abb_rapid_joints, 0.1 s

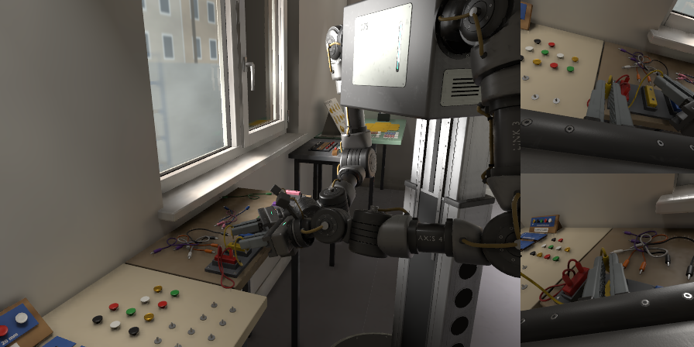R joints -10 -2 -40 87 49 3 2, 469 -120 817, 98 -15 -16, -15 -99 0, 8. L joints 6 25 -52 104 5 -21 22, 479 41 857, 72 -60 -34, -64 -77 0, 9. Torso joints 830. Base. Camera 661 775 1235, -27 -92 -27, -96 29 -2
T_ROB_R: MoveAbsJ [-10.2,-1.7,-40.4,86.5,48.8,3.2,2.3], vmax, fine, tool0;
T_ROB_R: g_MoveTo 8.1;
T_ROB_L: MoveAbsJ [6.4,25.4,-51.9,104.3,5.4,-21.5,22.1], vmax, fine, tool0;
T_ROB_L: g_MoveTo 8.5;
Set_torso [829.8];
Set_base [0.0,0.0,0.0];

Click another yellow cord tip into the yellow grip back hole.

T_ROB_R: MoveAbsJ [-9.5,-3.3,-39.4,81.8,49.6,7.1,4.7], vmax, fine, tool0;
T_ROB_R: g_MoveTo 0.3;
T_ROB_L: MoveAbsJ [6.4,25.3,-51.9,104.4,5.5,-21.5,22.0], vmax, fine, tool0;
T_ROB_L: g_MoveTo 0.1;
